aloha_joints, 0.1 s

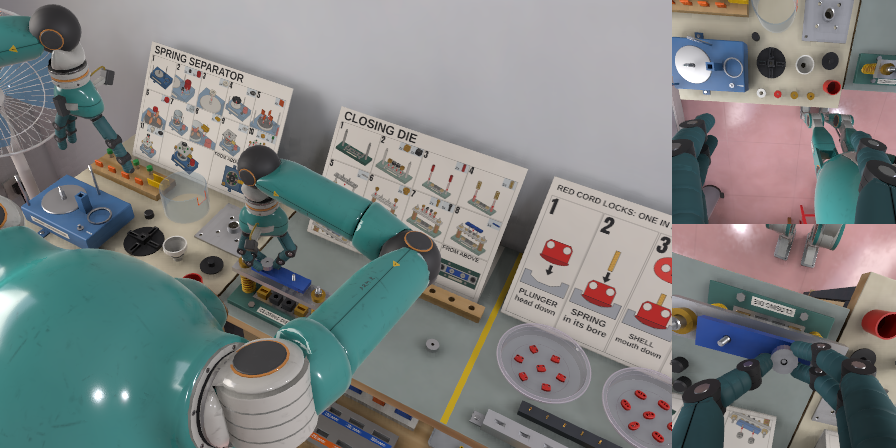R joints 86 29 -64 103 -99 98 160, 385 14 933, 0 -1 -100, -33 94 -1, 15, tips 0 -18 144, 12 14 146, -12 13 146. L joints 96 101 -56 126 -61 100 -38, 309 320 1128, 0 0 -100, 0 -100 0, 126, tips 0 75 145, 12 -74 147, -12 -74 147. Torso joints 476. Base. Camera -232 -458 1794, 63 33 -70, 49 -87 3
[1.667, 1.769, -0.980, 2.204, -1.056, 1.754, -0.660, 1.00, 0.000, 0.075, 0.145, 0.012, -0.074, 0.147, -0.012, -0.074, 0.147, 1.495, 0.507, -1.121, 1.797, -1.722, 1.719, 2.788, 0.12, 0.000, -0.018, 0.144, 0.012, 0.014, 0.146, -0.012, 0.013, 0.146, 0.476, 0.000, 0.000, 0.000]

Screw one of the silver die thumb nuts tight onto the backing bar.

[1.667, 1.769, -0.981, 2.204, -1.057, 1.754, -0.660, 1.00, 0.000, 0.075, 0.145, 0.012, -0.074, 0.147, -0.012, -0.074, 0.147, 1.496, 0.506, -1.120, 1.804, -1.728, 1.723, 2.839, 0.09, 0.000, -0.019, 0.144, 0.012, 0.015, 0.146, -0.012, 0.014, 0.146, 0.476, 0.000, 0.000, 0.000]
